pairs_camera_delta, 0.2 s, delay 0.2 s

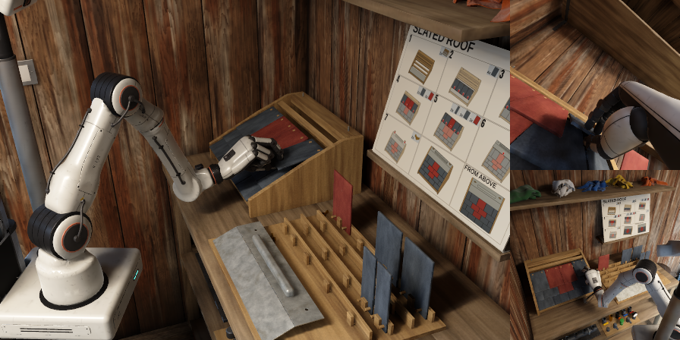R 67 -36 1754, 89 17 43, 34 -88 -33, 10, tips 21 45 178, 33 76 177, 9 77 175, -15 61 80, -31 59 72. Base. Camera 928, -4 -89 -46

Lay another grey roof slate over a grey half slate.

position x=-18 y=+20 z=+2 rotation rx=-0.3 ry=-0.4 rz=+0.9 grip=+9 thumb thumb_x=+0 thumb_y=+0 thumb_z=-2 index index_x=+0 index_y=+11 index_z=+1 middle middle_x=+0 middle_y=+10 middle_z=+2 ring ring_x=+0 ring_y=-3 ring_z=+9 little little_x=+0 little_y=-2 little_z=+4 | base forward=+0 left=+0 turn_left=+0.0
